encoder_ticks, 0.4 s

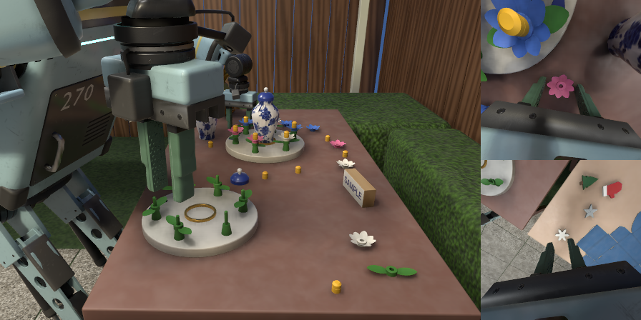R joints 129 65 -85 101 -82 104 -31, 483 -380 282, 0 0 -100, 94 -35 0, 27. L joints 116 108 -118 118 76 -65 -80, 260 545 17, 0 0 -100, -100 4 0, 57. Torso joints 402. Base. Camera 657 -695 461, -28 87 -40, 95 30 -1
3515,2782,1078,3201,1116,3232,1691,27,3372,3281,710,3389,2916,1307,1136,57,402,0,0,2048

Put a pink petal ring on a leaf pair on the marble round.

3515,2782,1078,3202,1116,3232,1691,27,3372,3290,727,3397,2922,1290,1133,47,402,0,0,2048
